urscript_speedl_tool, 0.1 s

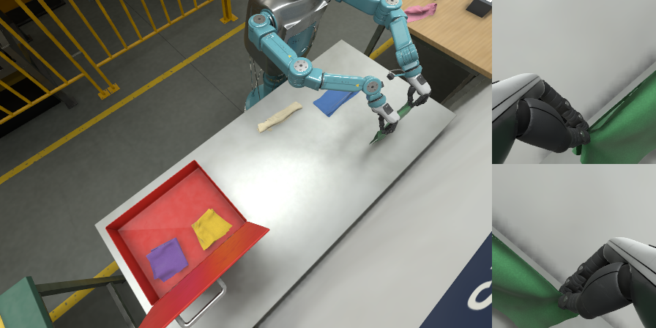R 570 895 527, 18 96 -21, 62 -28 -74, 0, tips 15 38 125, 22 50 125, 5 49 125. L 727 895 657, 17 96 -22, -61 28 74, 0, tips 16 -38 125, 22 -49 125, 6 -49 125. Base. Camera 1039, -4 92 39, 100 4 0

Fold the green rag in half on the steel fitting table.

speedl(in_tool([0.000, 0.000, 0.000, 0.00, 0.00, 0.00]), a=5) # right
rq_move(255) # right
set_thumb([0.000, 0.000, 0.000]) # right
set_index([0.000, 0.000, 0.000]) # right
set_middle([0.000, 0.000, 0.000]) # right
speedl(in_tool([0.000, 0.000, 0.000, 0.00, 0.00, 0.00]), a=5) # left
rq_move(255) # left
set_thumb([0.000, 0.000, 0.000]) # left
set_index([0.000, 0.000, 0.000]) # left
set_middle([0.000, 0.000, 0.000]) # left
set_base([0.000, 0.000, 0.00])
